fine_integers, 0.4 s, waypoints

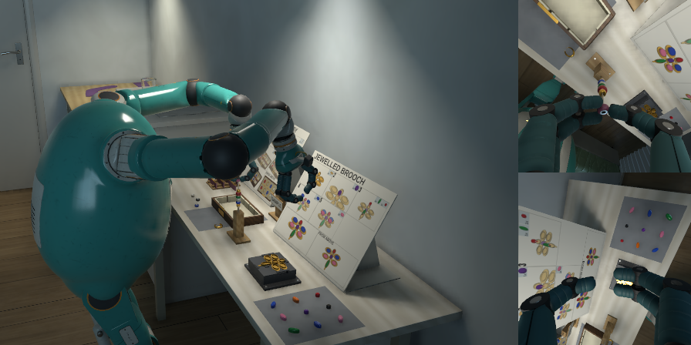R 420 -336 269, 33 -7 -94, -90 -32 -29, 22, tips 0 -20 130, 12 19 131, -12 19 130. L 375 4 195, -7 -15 -99, 68 -73 6, 6, tips 0 13 129, 12 -10 130, -12 -10 131. Base. Camera -249 -1582 846, 38 86 -34, 92 -39 2
41998,-33649,26893,-24010,17485,-4674,2160,0,-1984,12984,1151,1906,13055,-1152,1866,13037,37462,396,19513,28107,11030,-1815,624,0,1312,12911,1152,-1031,13018,-1152,-1011,13055,0,0,0

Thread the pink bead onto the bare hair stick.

41999,-33637,26890,-24015,17488,-4675,2169,0,-1981,12989,1151,1854,13043,-1152,1877,13029,37621,460,19500,26381,10329,-4057,402,0,1223,12880,1152,-976,12992,-1152,-939,13026,-1,-2,0
